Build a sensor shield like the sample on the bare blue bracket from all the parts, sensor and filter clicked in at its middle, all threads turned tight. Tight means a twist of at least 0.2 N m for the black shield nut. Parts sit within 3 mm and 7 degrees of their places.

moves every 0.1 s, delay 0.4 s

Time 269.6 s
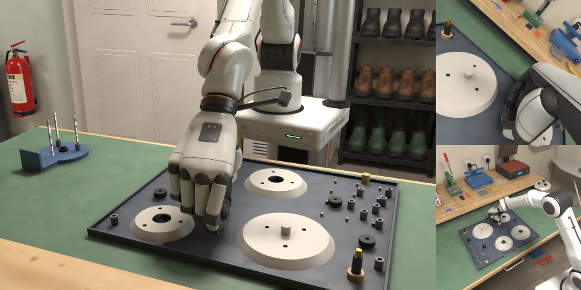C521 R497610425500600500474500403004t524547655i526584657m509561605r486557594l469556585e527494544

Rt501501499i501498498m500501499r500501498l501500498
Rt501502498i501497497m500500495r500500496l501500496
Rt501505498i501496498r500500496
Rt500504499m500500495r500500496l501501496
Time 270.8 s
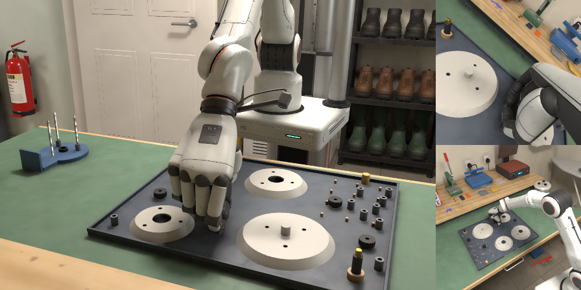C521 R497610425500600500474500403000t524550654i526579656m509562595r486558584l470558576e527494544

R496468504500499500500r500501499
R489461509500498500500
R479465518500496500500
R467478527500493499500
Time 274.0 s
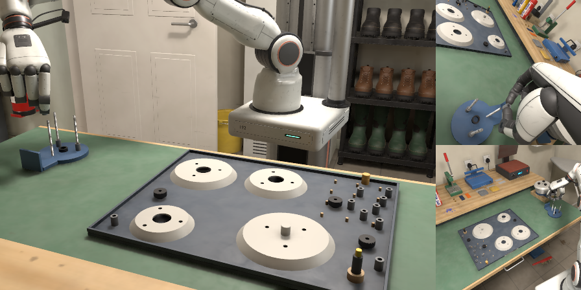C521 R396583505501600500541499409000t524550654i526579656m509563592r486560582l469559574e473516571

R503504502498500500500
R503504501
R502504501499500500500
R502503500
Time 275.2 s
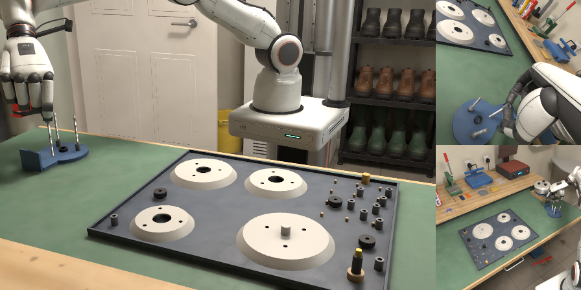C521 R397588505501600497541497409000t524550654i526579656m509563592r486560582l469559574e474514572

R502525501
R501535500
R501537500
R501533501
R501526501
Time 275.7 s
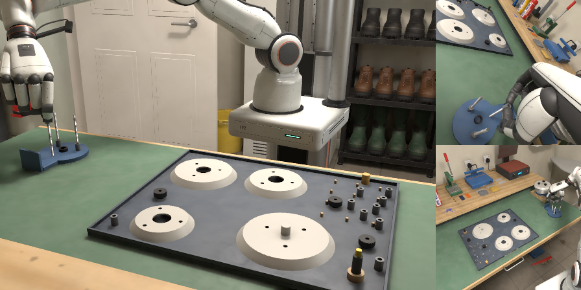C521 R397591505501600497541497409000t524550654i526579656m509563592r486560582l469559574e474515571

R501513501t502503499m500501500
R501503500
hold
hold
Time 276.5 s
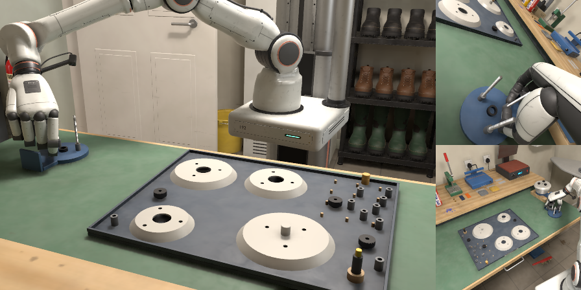C521 R397609505501600497541497409000t526550654i526579657m509564592r486560582l469559574e471519571

Rt500498500i500503500
Rt500497500i500503500
Rt500492500i499510500m500499505r500498503l501498503
Rt499490500i498512500m500499508r500496505l501497504
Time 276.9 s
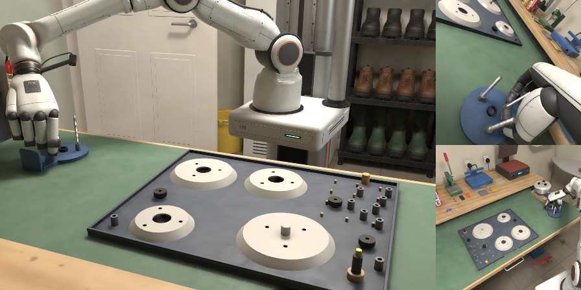C521 R397609505501600497541497409002t525549655i526580657m509564592r486560582l469559574e472519571

Rt499493500m500500509r500498509l500499503
Rm500499508l500499502
Rm500499506r500501505l500500502
Rr500500503l500500502
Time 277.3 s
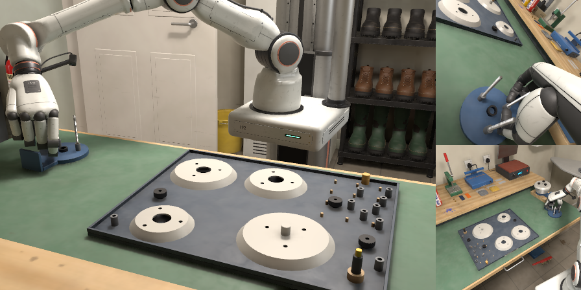C521 R397609505501600497541497409010t525543655i526587657m509563594r486558583l470557576e472519571

Rl501500502
Rr500500502l501500502
R501498501l501500502
Rl500500503
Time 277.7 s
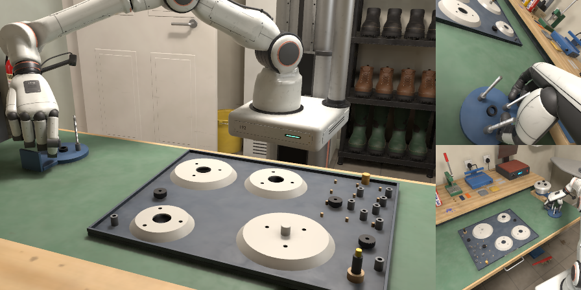C521 R397609505501600497541497409018t524538655i524594657m509562604r486557592l469556579e472519571

R501491500
R502479500
R502463500l501499501
R501452500
R503448498500501500500
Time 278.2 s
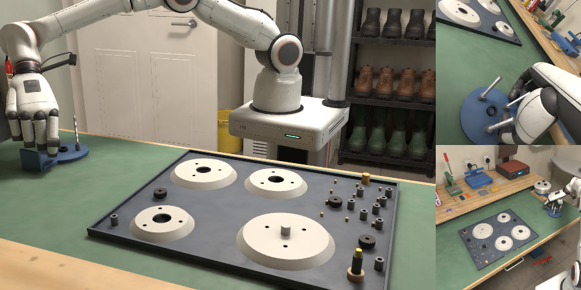C521 R397608505501600497541497409018t524538655i524595657m509561605r486557594l470556583e472519571

R507449494500504500500
R515464485500509500500
R524486474500515499500
R531504466500519499500
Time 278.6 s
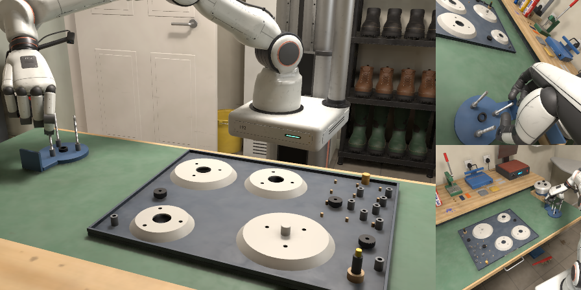C521 R397589504501600496540497409018t524538655i524595657m509561605r486557594l470555584e475513572

R534510462500522500500
R537511460500523501500
R537513459499523502500
R538513458499524502500
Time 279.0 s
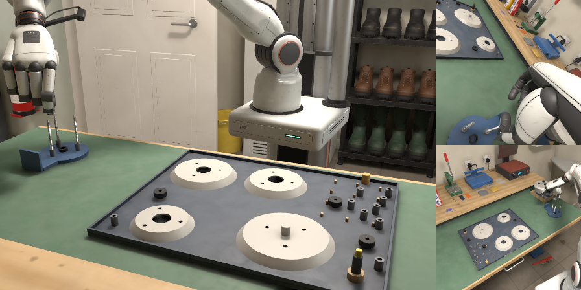C521 R406581494502600497521497402018t524538655i524595657m509561605r486557594l470555584e486501571

R536512461499523501500
R534511462499522501500
R529511467499519502500
R526509472499515502500
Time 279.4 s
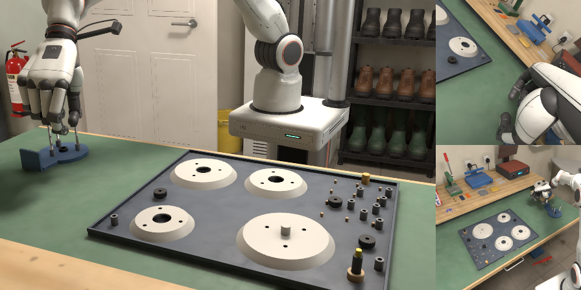C521 R421587477500600498486498401018t524538655i524595657m509561605r486557594l470555584e501491568

R523508476499514501500
R521507477499513501500
R520507478500512501500
R519506479500511501500
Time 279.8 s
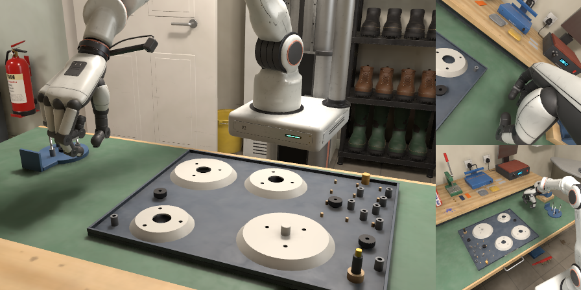C521 R434592462500600498458498409018t524538655i524595657m509561605r486557594l470555584e510488564

R518506479500511501500
R519506479500512501500
R521507477500513501500
R521508477500513501500
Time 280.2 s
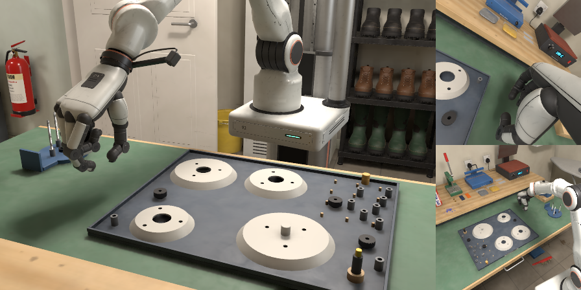C521 R442595452499600498441498419018t524538655i524595657m509561605r486557594l470555584e515488559

R522508475500514501500
R526510470500518500500
R530511465500520501500
R528510469500518501500
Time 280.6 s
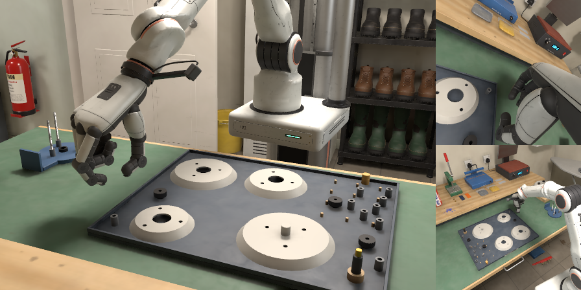C521 R450598443498600498427497431018t524538655i524595657m509561605r486557594l470555584e518491552

R521507478500513501500
R510504490500507501500
hold
R500499501
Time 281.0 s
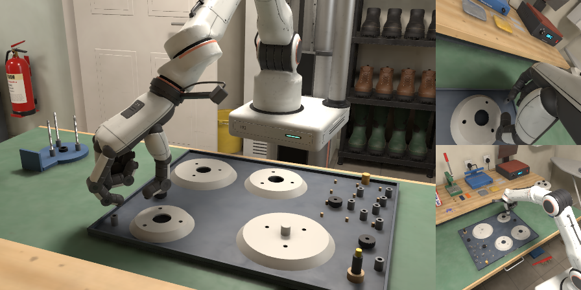C521 R462603429498600499411497454018t524538655i524595657m509561605r486557594l470555584e523499540

hold
R500500501
R500502501
R500504501
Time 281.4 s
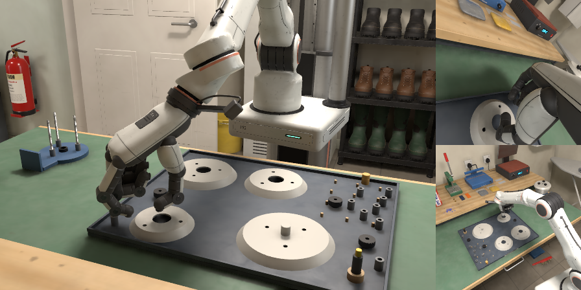C521 R464604426496600499409496459018t524538655i524595657m509561605r486557594l470555584e524502537

R500505501
R500505501
R500504501
R500504501
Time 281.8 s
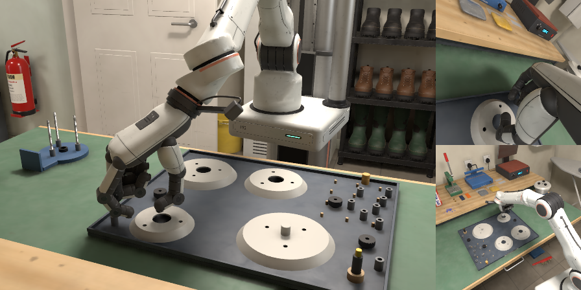C521 R465605426497600499409496459018t524538655i524595657m509561605r486557594l470555584e524502536

R500504501
R500505501
R500505501
R500505502
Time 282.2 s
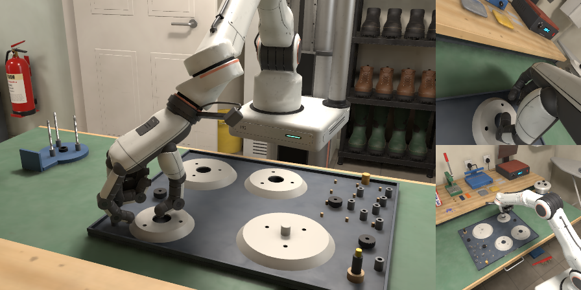C521 R465607426497600499409496459018t524538655i524595657m509561605r486557594l470555584e524503536

R500503502
R500499501
hold
hold
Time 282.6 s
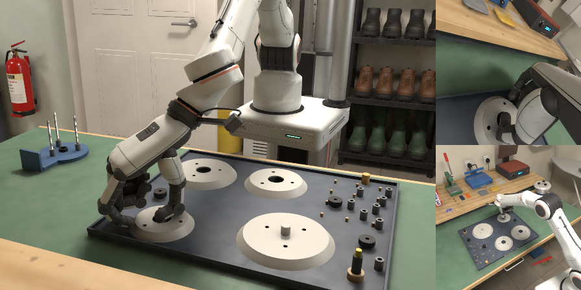C521 R465610426497600499409496459018t524538654i524595657m509561605r486557594l470555584e524503535

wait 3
R499499502t500503500i500497499
Rt500505500i500494499
hold
Rt500503500
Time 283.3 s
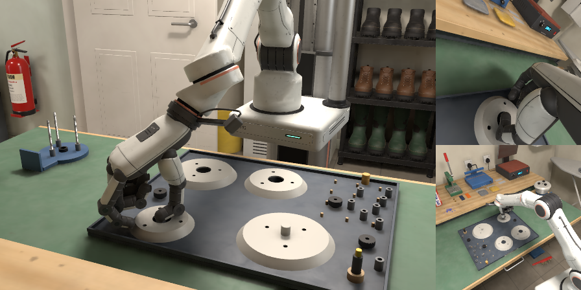C521 R465609426497600499409497459018t524538654i524595657m509561605r486557594l470555584e524504535

Rt500497500i500500501
Rt500499499i500498499m500500499r500500499l500501499
Rt500501499i501497499m500500496r500500496l500501497
Rt500504499i501495498m500500495l501500496
Rm500500495r500500496l501501496
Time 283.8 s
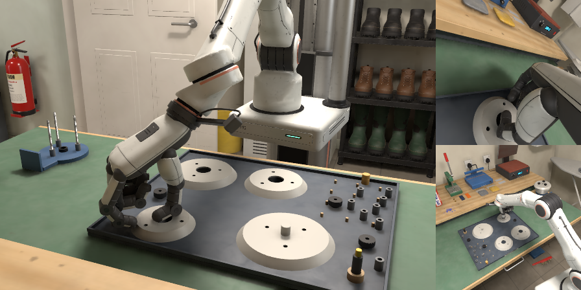C521 R464609426497600499409496459013t524541654i525590657m509561605r486557594l470555584e524503535

Rm500500495r500500496l501501496
Rm500500496r500500496
Rm500500496r500501496l500501497
Rm500501497r500501497l500501497
hold
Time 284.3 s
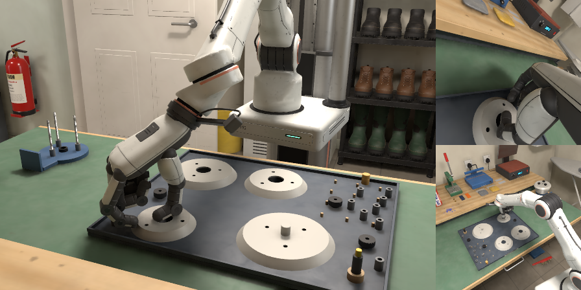C521 R464609426496600499409496459012t524542654i525588656m509562598r486557589l470557579e524503535

R500500502t501504499m500501498r499502498
hold
R500500501500500499500
hold
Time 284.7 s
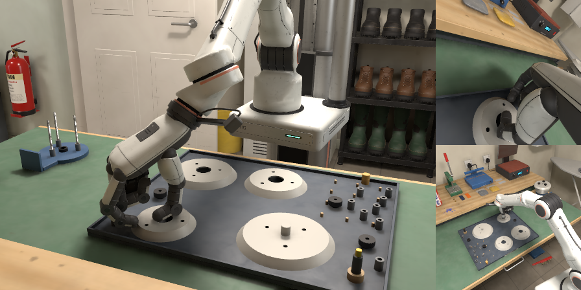C521 R464609426496600499409496459012t524542654i525588656m509563594r486558584l470558575e524503535

hold
R500499501
R500498501500500501500
R500497501
R500497501499500501500
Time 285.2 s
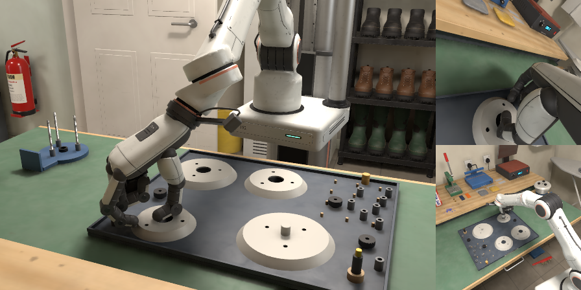C521 R464609426497600499409497459012t524542655i525588656m509563593r486559583l470558575e524503535

R500497501
hold
R500497501499500501500t500503499i500497500r500501499
Rt500503499
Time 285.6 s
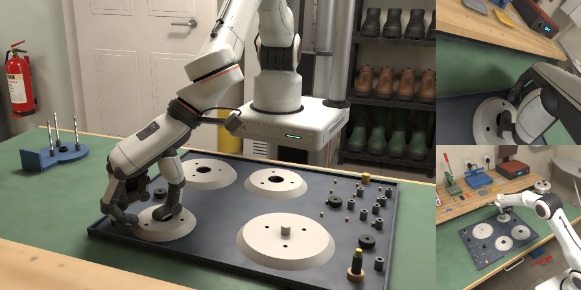C521 R464609426496600499409496459011t525543655i525587655m509563593r486559583l470558575e524503535

R500497501499500501500i500498501
R500497501t500503499i500498500
R500497501500500501500m500500501
R500496501500500502500m500500502r500499501l500500502
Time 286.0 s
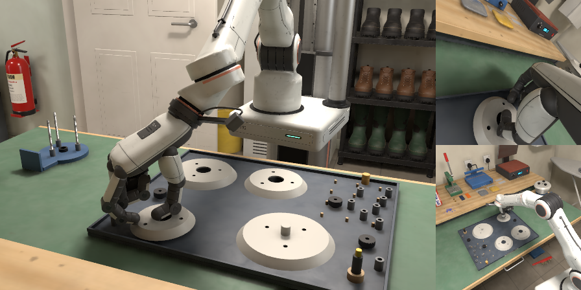C521 R464608426495600498409494459008t525544655i525584655m509563593r486560583l470558575e524502536

R501489501499500503500i500500501m500500504r500499503l500499503
R500480503498499503500m500499504r500499504l501499504
R495468507m500499505r500499504l501499503
R489461513500498500500t500501500m500500504r500499503l501499503
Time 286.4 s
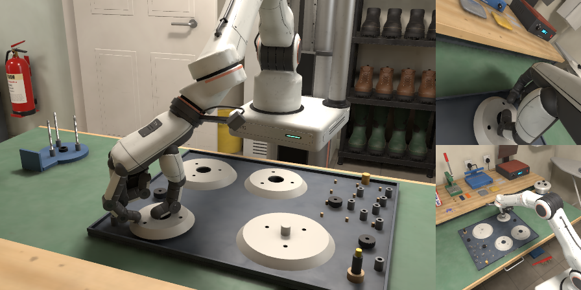C521 R464607426493600497409492459006t525545655i526583655m509563594r486560583l470558575e525502536

R478470525500496500500m500500504r500499503
R469484536500494500500l500500502
R464492541500493499500t500500499i499505500m500500502r500500502l500500502
R464492541500493500500m500500502r500500502
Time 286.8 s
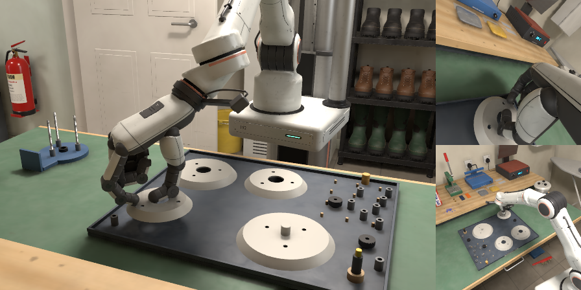C521 R462595428490599495410489458005t525546655i526583655m509562599r486558588l470556580e526496542

R464492541500494500500i499504501
R464493541500494500500l501500501
R464493541500494500500
R465493540500494500500m499500501
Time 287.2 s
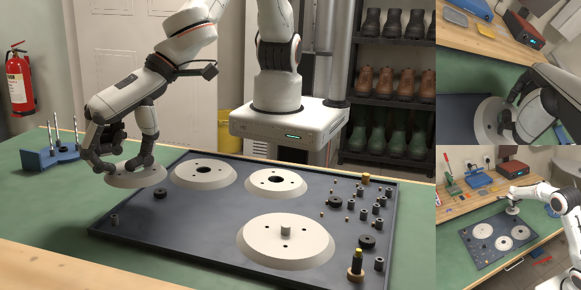C521 R448590444490599494415489449007t525545655i525586655m509562602r486558591l470556582e522488554

R466492539500494500500
R468493537500494500500r500500501
R470493534500494500500
R471494533500495500500
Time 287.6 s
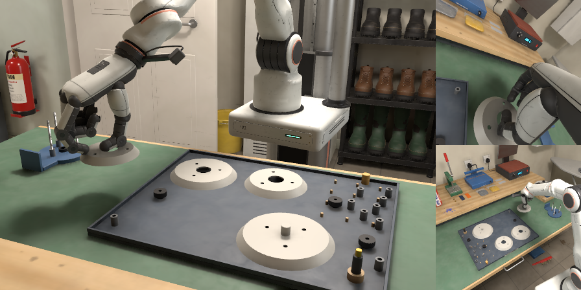C521 R433588461491599493420489441008t524545655i525587656m509561603r486557592l470556583e519484565

R471494533500495500500
R471494534500494500500
R471494534500494500500
R476495528500495500500
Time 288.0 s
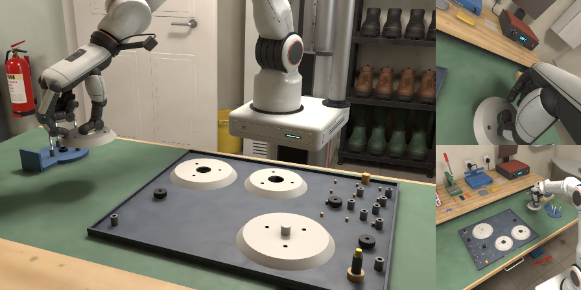C521 R419585476492599492426488434008t524545655i525587656m509561604r486557593l470556583e515483571

R483496520500497500500
R491498511500498500500
hold
R501498501
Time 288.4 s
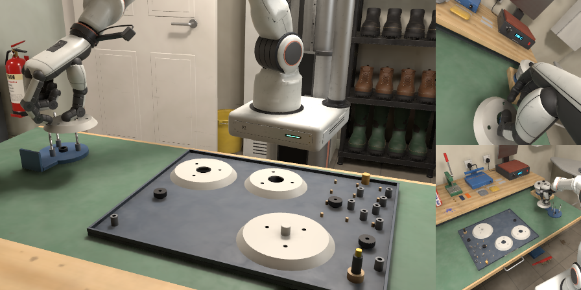C521 R407583489493599491431488428008t524545655i525587656m509561604r486557593l470556583e510483576

hold
hold
hold
hold
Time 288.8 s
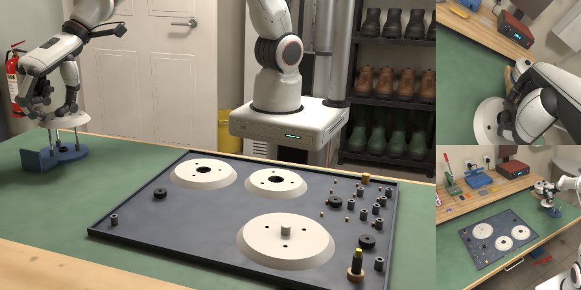C521 R405583492493599491433489427008t524545655i525587656m509561604r486557593l470556583e509484577

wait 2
R496500511
R490500522500500501500
R484500533
R482501536500501500500
R486507528
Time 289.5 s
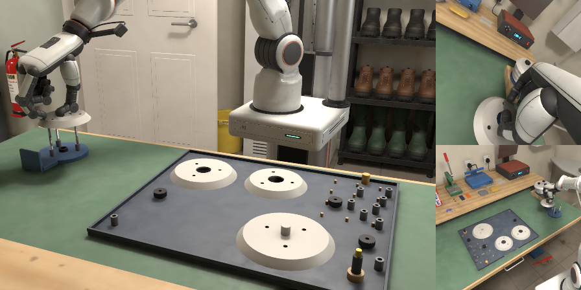C521 R404583493493599491433489427008t525545655i525587656m509561604r486557593l470556583e509483577

R492511517
R497508508501500501500
hold
R501499501
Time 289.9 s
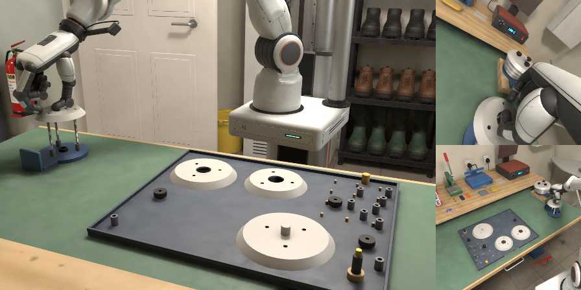C521 R397584507492599491432488428008t524545655i525587656m509561604r486557593l470556583e507483581

hold
hold
R501499500
hold
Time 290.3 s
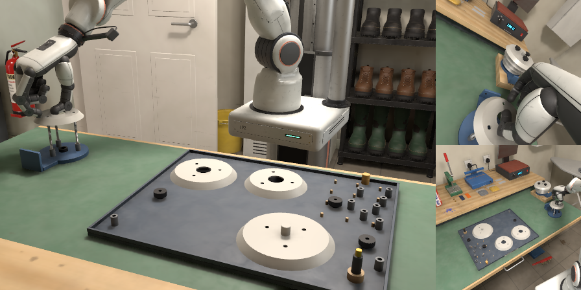C521 R396587509491599492432488427008t525545655i525587656m509561604r486557593l470556583e506484581

R501501500
R501503501
R501503501
R501503501
R501503501
R501503500
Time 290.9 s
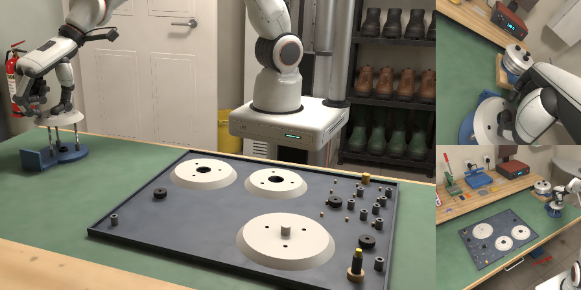C521 R396587509491599492432488427008t525545655i525587656m509561604r486557593l470556583e506484581

hold
hold
hold
hold
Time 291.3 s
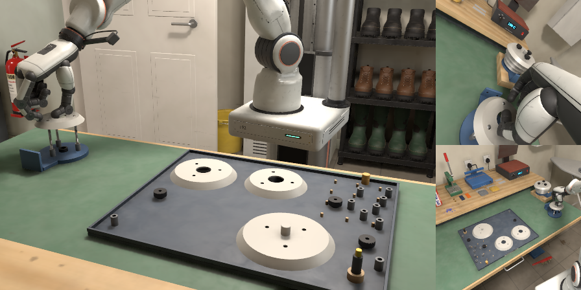C521 R396589509491599492432488427008t525545655i525587656m509561604r486557593l470556583e505484581

R501509501
R501520501
R501527501
R501525501
R501524501
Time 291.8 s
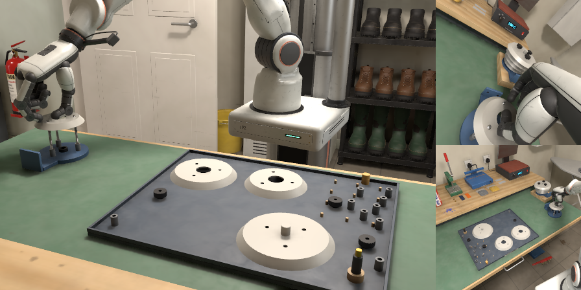C521 R396590509491599492432488427008t525545655i525587656m509561604r486557593l470556583e505485580

R501520501
R501512501
hold
hold
